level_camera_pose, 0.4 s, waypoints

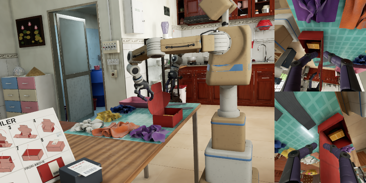R 210 294 1744, -33 92 -23, 44 -6 -89, 15, tips 0 -17 144, 0 15 144. L 49 297 1501, 34 86 39, -88 14 46, 14, tips 0 17 144, 0 -14 144. Base. Camera 1287, -1 16 99, 100 7 0
R553573686467592477544494411015t500500500i500500500 L512574625534586539412514546014t500500500i500500500 B500500500

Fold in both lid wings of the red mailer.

R551579685467591477546494411013t500497502i500503503 L514579628534586539412514545013t500503502i500495502 B500499501
